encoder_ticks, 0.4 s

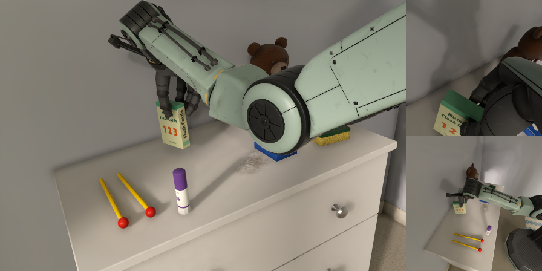R joints 32 49 64 -33 -92 75, 672 -484 133, 19 -7 -98, -34 -94 0, 22, tips 20 34 149, 27 75 150, 5 74 150, -16 69 145. Torso joints 585. Camera 346 253 431, 30 -85 -43, -95 -29 -9
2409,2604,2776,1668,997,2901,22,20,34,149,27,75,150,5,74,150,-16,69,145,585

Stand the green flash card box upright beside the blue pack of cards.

2409,2609,2780,1668,989,2896,7,21,43,147,27,69,149,5,72,149,-16,68,146,585
